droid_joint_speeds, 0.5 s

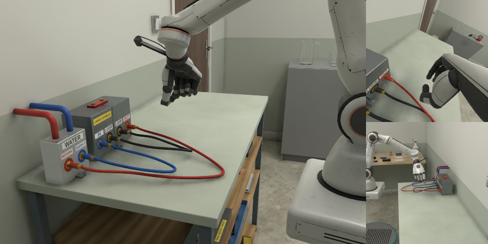R joints -3 10 109 -64 64 99, 637 -98 146, 23 2 -97, 12 -99 1, 9, tips 24 45 155, 25 88 156, 9 62 105, -14 57 94, -30 55 84. Torso joints 490. Base. Camera 95 817 442, 45 -83 -32, -88 -47 -2

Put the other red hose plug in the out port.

done
